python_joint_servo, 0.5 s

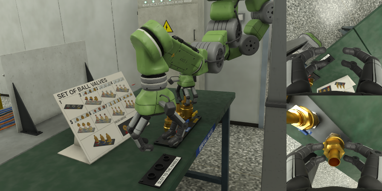R joints -40 -45 68 73 140 118 -135, 301 -12 97, 0 0 -100, 71 -71 0, 46, tips 18 -31 131, 18 31 130, -18 31 131, -18 -30 131. L joints 83 -4 62 54 120 148 -96, 133 642 221, 0 0 -100, 67 74 0, 37, tips 19 27 130, 18 -26 131, -18 -26 130, -18 26 131. Torso joints 848. Base. Camera -140 1168 532, 48 -83 -29, -87 -48 -8
right.servo_j([-0.695, -0.786, 1.187, 1.268, 2.450, 2.055, -2.354])
right.gripper.move(0.046)
right.move_thumb(0.018, -0.031, 0.131)
right.move_index(0.018, 0.031, 0.130)
right.move_middle(-0.018, 0.031, 0.131)
right.move_ring(-0.018, -0.030, 0.131)
left.servo_j([1.453, -0.065, 1.088, 0.942, 2.092, 2.585, -1.669])
left.gripper.move(0.037)
left.move_thumb(0.019, 0.027, 0.130)
left.move_index(0.018, -0.026, 0.131)
left.move_middle(-0.018, -0.026, 0.130)
left.move_ring(-0.018, 0.026, 0.131)
torso.move(0.848)
base.move(0.000, 0.000, 0.000)

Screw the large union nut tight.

right.servo_j([-0.696, -0.783, 1.184, 1.268, 2.450, 2.056, -2.341])
right.gripper.move(0.030)
right.move_thumb(0.018, -0.024, 0.131)
right.move_index(0.018, 0.022, 0.130)
right.move_middle(-0.018, 0.022, 0.131)
right.move_ring(-0.018, -0.022, 0.130)
left.move_thumb(0.019, 0.026, 0.130)
left.move_index(0.018, -0.027, 0.131)
